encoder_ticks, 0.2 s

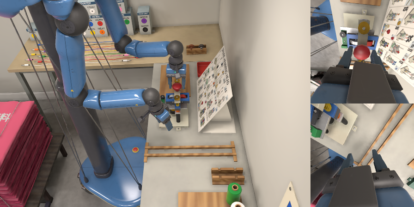R joints 0 -20 114 10 -83 -43, 354 -177 153, 19 18 -97, 68 -74 0, 60. L joints -30 5 102 0 -108 114, 414 26 216, 0 0 -100, 100 -10 0, 57. Torso joints 834. Base. Camera 453 -1087 1175, -10 71 -69, 99 6 -9
2049,1822,3341,2165,1106,1558,60,1712,2108,3210,2051,825,3344,57,834,0,0,2048

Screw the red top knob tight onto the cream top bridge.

2049,1822,3341,2165,1106,1558,60,1712,2108,3211,2051,823,3343,35,834,0,0,2048
